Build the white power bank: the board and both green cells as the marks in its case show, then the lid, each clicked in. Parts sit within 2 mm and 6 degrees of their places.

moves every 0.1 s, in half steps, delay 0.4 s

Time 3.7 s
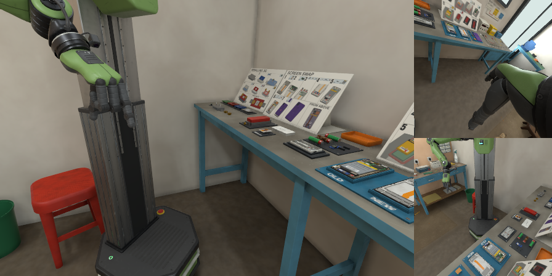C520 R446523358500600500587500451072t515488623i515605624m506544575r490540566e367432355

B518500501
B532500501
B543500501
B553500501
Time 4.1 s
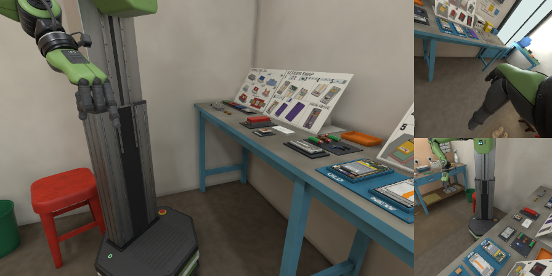C520 R441523358500600500585500447072t515488623i515605624m506544575r490540566e360432358

B560500501
B564500500
B565500500
B564500500
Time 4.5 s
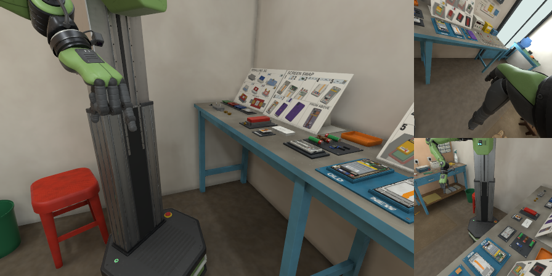C520 R453523350500600500585500447072t515488623i515605624m506544575r490540566e370432352

B559500500
B552500500
B542500500
B530500500
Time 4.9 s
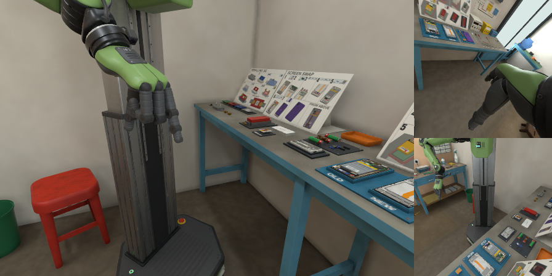C520 R477523336500600500585500448072t515488623i515605624m506544575r490540566e393432338

B517500500
B506500502
B500500508
B499500517
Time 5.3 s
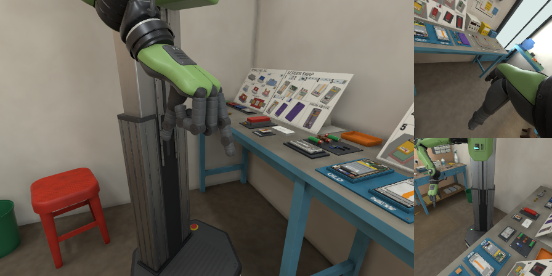C520 R495523325500600500585501448072t515488623i515606624m506544575r490540566e412432326

B500500527
B500500536
R506500499 B500500544
B500500552
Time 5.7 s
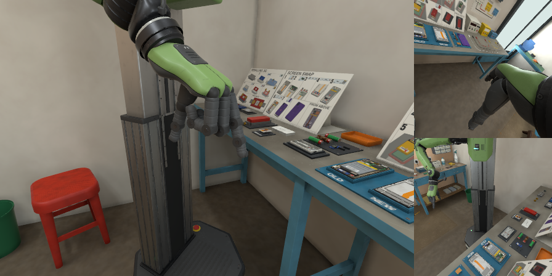C520 R498523324500600500586500449072t515488623i515606624m506544575r490540566e417432324

B500500559
B500500566
R503500500 B500500572
B500500576
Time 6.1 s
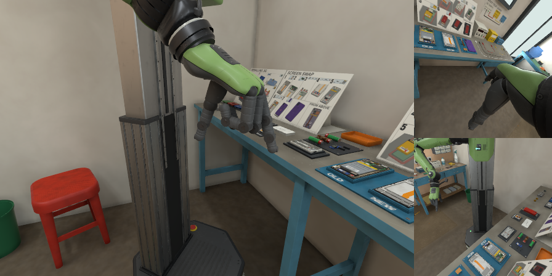C520 R510523327500600500591500459072t515488623i515606624m506544575r490540566e428432319

B500500580
B500500582
B500500584
B500500585
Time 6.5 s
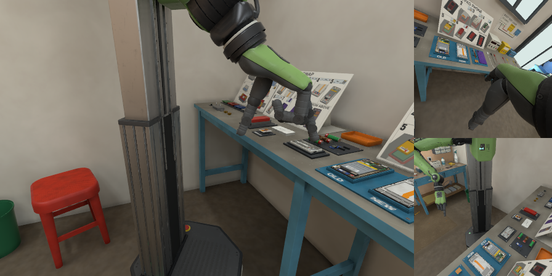C520 R531523336500600500597500477072t515488623i515606624m506544575r490540566e450432311

B500500584
B500500583
B500500579
B500500575
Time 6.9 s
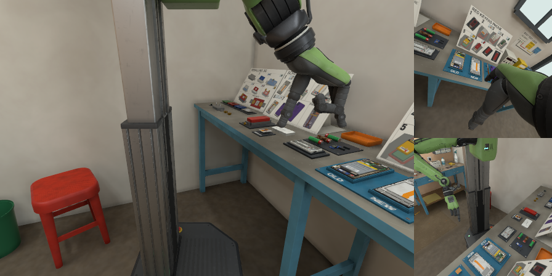C520 R553523352500600500600500502072t515488623i515606624m506544575r490540566e480432309

B500500570
B500500565
B500500558
B500500550
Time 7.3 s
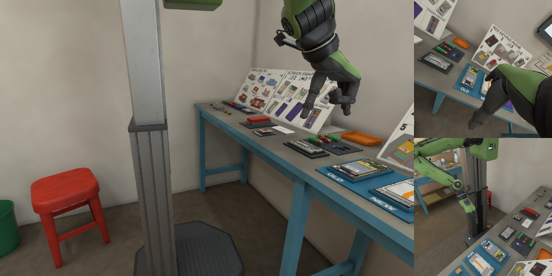C520 R570523372500600500597500525072t515488623i515606624m506544575r490540566e510432313

B500500542
B500500533
B500500524
R498500499 B500500515
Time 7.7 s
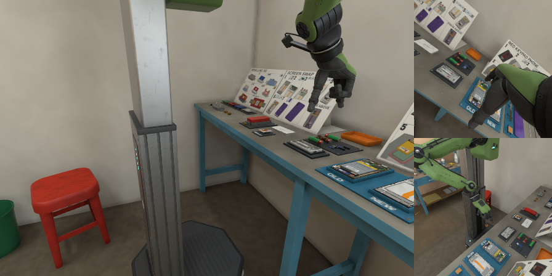C520 R580523391500600500591500543072t515488623i515606624m506544575r490540566e533432322

hold
hold
hold
R507502501501502496500t500505501i500496501 B500500500
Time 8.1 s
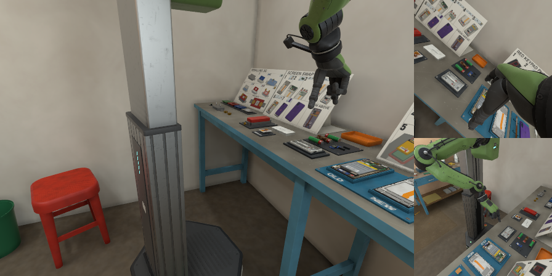C520 R583523400500600500586500550072t515488623i515606624m506544575r490540566e544432329

R516504500504504493500t500512501i500489501
R524508502506506489500t500512501i500488501
R530512502506508487500t500511499i500487495
R532516506507510485500t500510493i500487487
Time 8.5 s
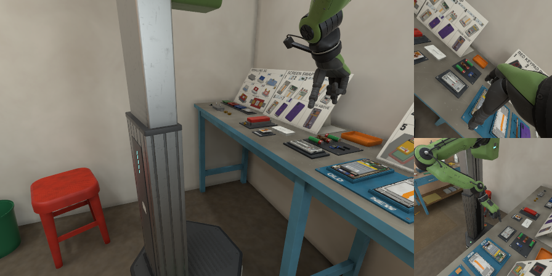C520 R583523401500600500586500551072t515488623i515605624m506544575r490540566e545432329

R532520511507510485500t500513485i500487483
R533522517506510487500t501511484i501490488
R533526523506510487500t501511489i501490495
R534530528505510488500t501511495i501490499
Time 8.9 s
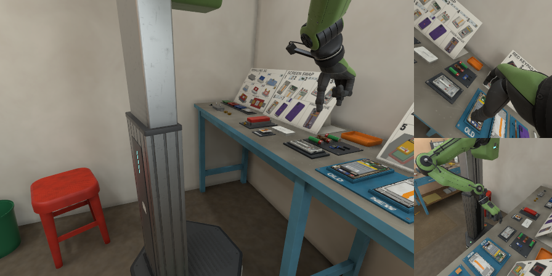C520 R589525401508600504588491546048t515503624i516588622m506544575r490540566e537441329

R534532534503510490500t501510498i502488500
R536536538504510493500t501510499i501495500
R537542544502508494500i501495500
R537544549501506496500i500496500
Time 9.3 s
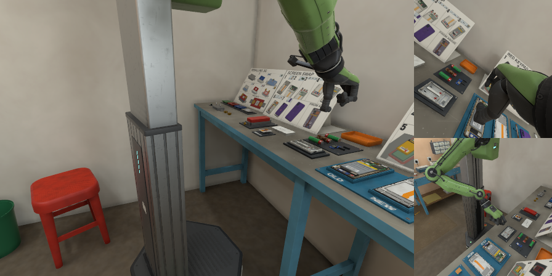C520 R596530405518598507590481539025t516518607i516573608m506544575r490540566e524460335

R537544552t499500500i500498499
R537544552499504502500t500502498i501492496m500500498r500500498
R537546552497502503500t500502500i500499500m501500500r500500499
R536548551495500503500t501503499i501497499m500500499
